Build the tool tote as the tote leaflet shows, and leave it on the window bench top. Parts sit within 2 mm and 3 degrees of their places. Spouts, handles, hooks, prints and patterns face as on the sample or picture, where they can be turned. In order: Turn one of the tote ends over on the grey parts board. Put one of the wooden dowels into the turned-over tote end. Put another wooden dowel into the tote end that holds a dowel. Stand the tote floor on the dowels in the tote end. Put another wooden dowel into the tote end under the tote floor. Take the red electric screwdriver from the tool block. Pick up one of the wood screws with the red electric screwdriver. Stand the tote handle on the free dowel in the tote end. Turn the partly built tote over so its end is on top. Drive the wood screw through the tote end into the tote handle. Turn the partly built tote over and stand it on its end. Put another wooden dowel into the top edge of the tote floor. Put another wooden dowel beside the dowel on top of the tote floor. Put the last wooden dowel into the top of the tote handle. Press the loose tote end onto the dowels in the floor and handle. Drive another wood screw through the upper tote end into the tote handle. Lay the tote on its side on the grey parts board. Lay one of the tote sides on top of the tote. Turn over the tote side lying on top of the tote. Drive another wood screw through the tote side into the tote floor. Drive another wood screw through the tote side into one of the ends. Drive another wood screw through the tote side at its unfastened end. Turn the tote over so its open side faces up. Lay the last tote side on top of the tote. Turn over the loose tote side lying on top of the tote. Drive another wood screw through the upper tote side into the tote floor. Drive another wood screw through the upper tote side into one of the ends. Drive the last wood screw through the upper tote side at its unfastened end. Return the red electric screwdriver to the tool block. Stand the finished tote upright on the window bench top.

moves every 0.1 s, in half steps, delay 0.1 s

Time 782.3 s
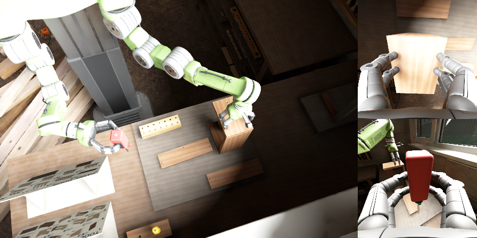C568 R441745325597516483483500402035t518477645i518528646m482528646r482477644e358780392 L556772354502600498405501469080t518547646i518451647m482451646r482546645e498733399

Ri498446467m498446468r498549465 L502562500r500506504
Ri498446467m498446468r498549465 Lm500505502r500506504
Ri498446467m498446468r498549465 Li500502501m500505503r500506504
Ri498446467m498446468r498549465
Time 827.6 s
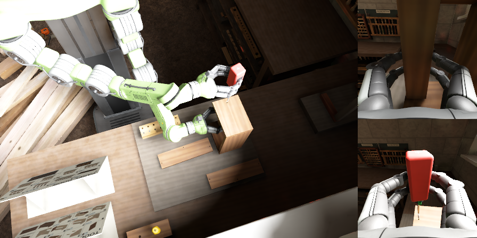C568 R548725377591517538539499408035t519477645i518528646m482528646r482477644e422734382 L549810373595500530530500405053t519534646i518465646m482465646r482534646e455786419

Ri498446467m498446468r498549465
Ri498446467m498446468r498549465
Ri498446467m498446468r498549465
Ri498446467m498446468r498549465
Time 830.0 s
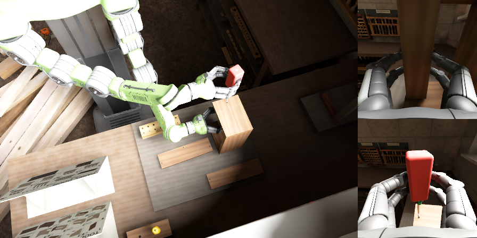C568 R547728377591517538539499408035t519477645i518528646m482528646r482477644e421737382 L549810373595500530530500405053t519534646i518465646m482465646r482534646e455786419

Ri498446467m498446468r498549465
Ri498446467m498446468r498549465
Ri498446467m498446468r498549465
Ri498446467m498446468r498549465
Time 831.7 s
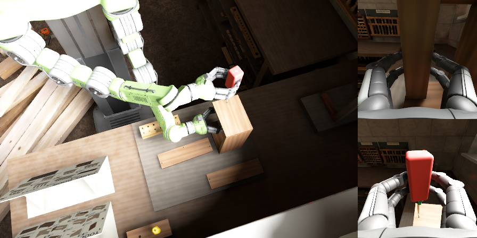C568 R547730377591517538539499408035t519477645i518528646m482528646r482477644e421738382 L549810373595500530530500405053t519534646i518465646m482465646r482534646e455786419

R496508502i498446467m498446468r498549466
Ri498446467m498446468r498549466
R496502502i498446467m498446468r498549465
Ri498446467m498446468r498549465
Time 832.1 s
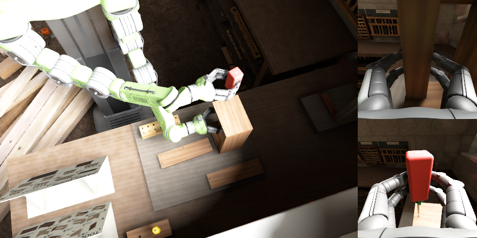C568 R548732377591517538539499408035t519477645i518528646m482528646r482477644e421739382 L549810373595500530530500405053t519534646i518465646m482465646r482534646e455786419

R494498502i498446467m498446468r498549465
Ri498446467m498446468r498549465
Ri498446467m498446468r498549466
Ri498446467m498446468r498549466
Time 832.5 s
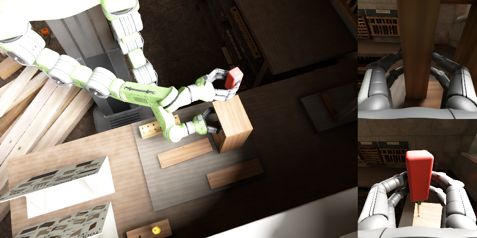C568 R548732377591517538539499408035t519477645i518528646m482528646r482477644e420739382 L549810373595500530530500405053t519534646i518465646m482465646r482534646e455786419

Ri498446467m498446468r498549465
R496502502i498446467m498446468r498549465
R496508502i498446467m498446468r498549465
R496512502i498446467m498446468r498549466
R498514502i498446467m498446468r498549465
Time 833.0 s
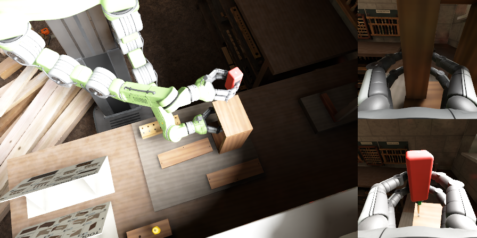C568 R547732377591516538539498408035t519477645i518528646m482528646r482477644e420739382 L549810373595500530530500405053t519534646i518465646m482465646r482534646e455786419

R498516502i498446467m498446468r498549465
R498518502t500538478i498446467m498446468r498549465
R498520502i498446467m498446468r498549466
R498522502i498446467m498446468r498549466
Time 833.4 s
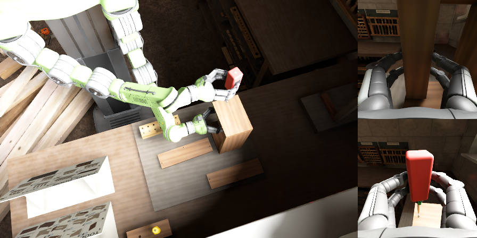C568 R547732377591516538539498408035t519477645i518528647m482528646r482477644e420740382 L549810373595500530530500405053t519534646i518465646m482465646r482534646e455786419

Ri498446467m498446468r498549466
R498522502i498446467m498446468r498549466
Ri498446467m498446468r498549466
Ri498446467m498446468r498549466
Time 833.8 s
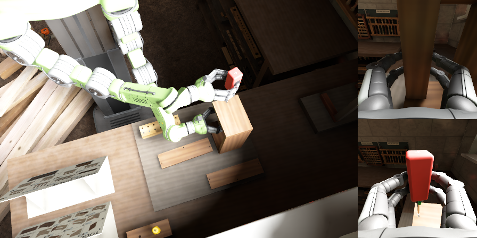C568 R547733377591516538539498408035t519477645i518528647m482528646r482477644e420740382 L549810373595500530530500405053t519534646i518465646m482465646r482534646e455786419

Ri498446467m498446468r498549466
Ri498446467m498446468r498549466
Ri498446467m498446468r498549466
Ri498446467m498446468r498549466
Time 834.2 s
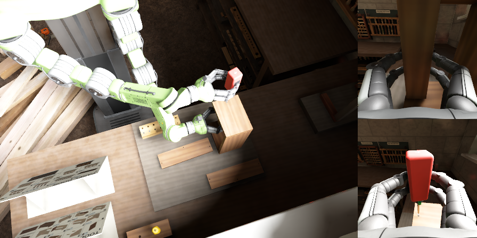C568 R547733377591516538539498408035t519477645i518528647m482528646r482477644e420740382 L549810373595500530530500405053t519534646i518465646m482465646r482534646e455786419

Ri498446467m498446468r498549466
Ri498446467m498446468r498549466
Ri498446467m498446468r498549466
Ri498446467m498446468r498549466
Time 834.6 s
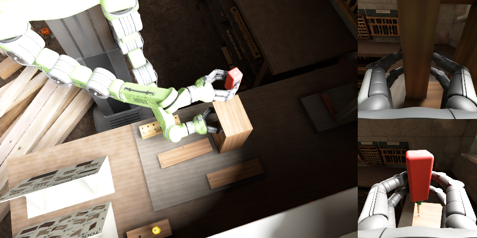C568 R547733377591516538539498408035t519477645i518528647m482528646r482477644e420740382 L549810373595500530530500405053t519534646i518465646m482465646r482534646e455786419

R498520502i498446467m498446468r498549466
R496526502i498446467m498446468r498549466
R494534502i498446467m498446468r498549466
R496542502i498446467m498446468r499549466
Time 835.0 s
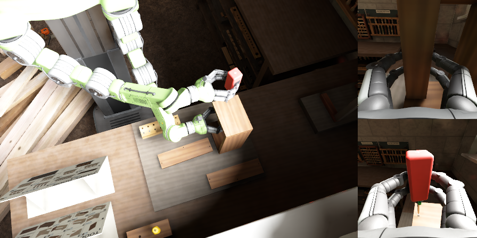C568 R547733377591515538539497408035t519477645i518528647m482528646r482477644e420740382 L549810373595500530530500405053t519534646i518465646m482465646r482534646e455786419

R498544502t499537480i500445465m500446466r500548469
R500544502
hold
hold
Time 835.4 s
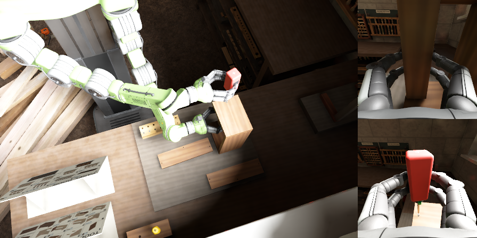C568 R546734377591514538539497408035t519477645i518528646m482528646r482477644e420742382 L549810373595500530530500405053t519534646i518465646m482465646r482534646e455786419

hold
hold
hold
hold
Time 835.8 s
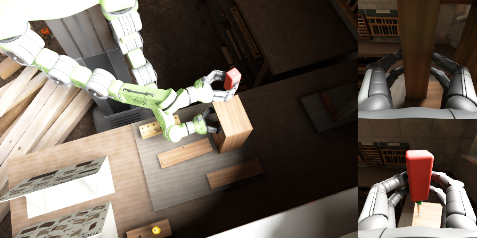C568 R546734377591514538539497408035t519477645i518528646m482528646r482477644e420742382 L549810373595500530530500405053t519534646i518465646m482465646r482534646e455786419

hold
hold
R502542502
R500546502
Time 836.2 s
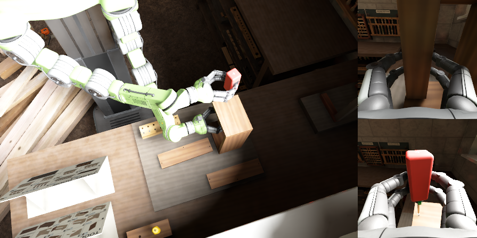C568 R547734377591514538539497408035t519477645i518528646m482528646r482477644e420742382 L549810373595500530530500405053t519534646i518465646m482465646r482534646e455786419

R500548502
R500550502
R502550502
R502552502 Lt500460484i501555469m501556469r501445470
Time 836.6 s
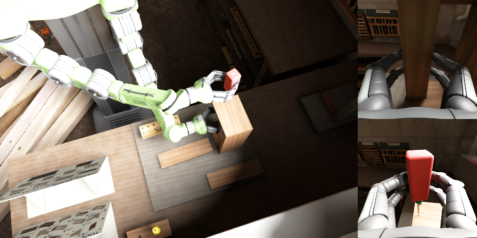C568 R546735377591514538539497408035t519477645i518528646m482528646r482477644e420742382 L549810373596500530530500404053t519534646i518465646m482465646r482534646e455786419

R502552502
R502554502
R502554502
R502554502
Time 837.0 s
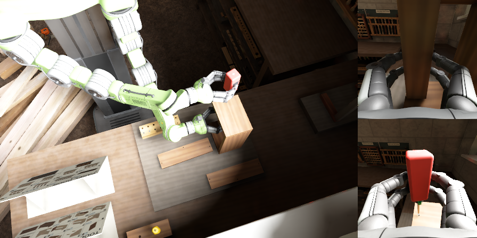C568 R546735377591514538539497408035t519477645i518528647m482528646r482477644e420742382 L549810373596500530530500404053t519534646i518465646m482465646r482534646e455786419

R502556502
hold
hold
R502556502
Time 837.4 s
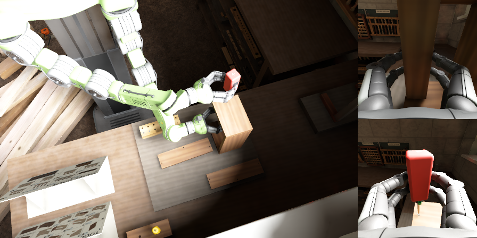C568 R546735377591513539539497408035t519477645i518528647m482528646r482477644e420743382 L549810373596500530530500404053t519534646i518465646m482465646r482534646e455786419

hold
R502556502
R504556502
R504556502
